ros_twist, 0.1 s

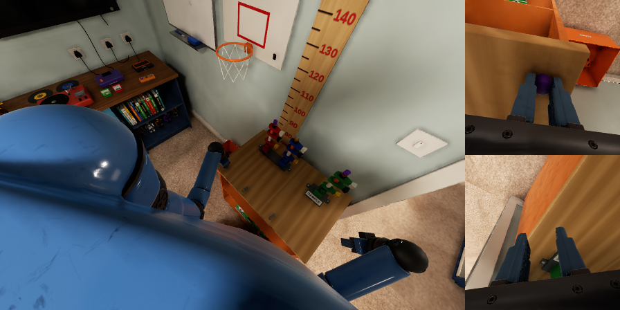R 343 -369 872, 16 7 -98, -38 93 0, 36. L 478 292 737, 20 -7 -98, 36 93 0, 21. Base. Camera 91 32 1593, 47 25 -85, 47 -88 0

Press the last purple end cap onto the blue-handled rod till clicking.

right_twist: {linear: {x: 0.000, y: 0.000, z: 0.000}, angular: {x: 0.00, y: 0.00, z: 0.00}}
right_gripper: {position: 0.036}
left_twist: {linear: {x: 0.010, y: -0.006, z: 0.129}, angular: {x: 0.00, y: 0.00, z: 0.00}}
left_gripper: {position: 0.000}
cmd_vel: {linear: {x: 0.000, y: 0.000}, angular: {z: 0.00}}
